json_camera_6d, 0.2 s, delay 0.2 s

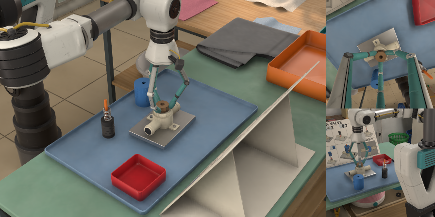R -1 -9 1292, 1 80 59, -100 1 -1, 29, tips 0 -20 199, 18 11 199, -19 11 199. Camera 843, -1 -80 -59
{"arm": {"position": [-0.001, -0.009, 1.292], "rotation": [0.013, 0.593, -0.805, -1.000, 0.013, -0.007], "gripper": 0.029, "thumb": [0.000, -0.020, 0.199], "index": [0.018, 0.011, 0.199], "middle": [-0.019, 0.011, 0.199]}}

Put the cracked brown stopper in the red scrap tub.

{"arm": {"position": [-0.001, -0.026, 1.281], "rotation": [0.013, 0.593, -0.805, -1.000, 0.013, -0.007], "gripper": 0.015, "thumb": [0.000, -0.007, 0.195], "index": [0.002, 0.001, 0.193], "middle": [-0.002, 0.001, 0.193]}}
